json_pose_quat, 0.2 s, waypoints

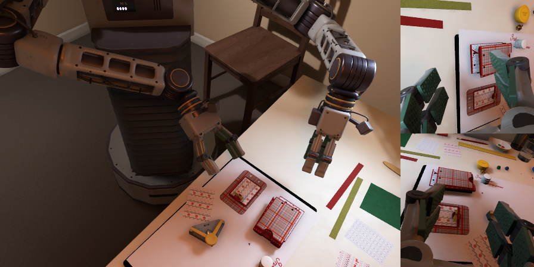R 584 223 125, 71 49 -51, 57 -82 0, 70. L 604 449 124, 43 -23 -87, 77 -41 49, 70. Camera 1013 133 738, -65 4 -76, 7 100 0
{"right": {"position": [0.584, 0.223, 0.125], "rotation": [0.146, -0.829, -0.262, -0.472], "gripper": 0.070}, "left": {"position": [0.604, 0.449, 0.124], "rotation": [0.217, 0.830, 0.498, 0.127], "gripper": 0.070}}

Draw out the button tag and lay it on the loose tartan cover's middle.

{"done": true}
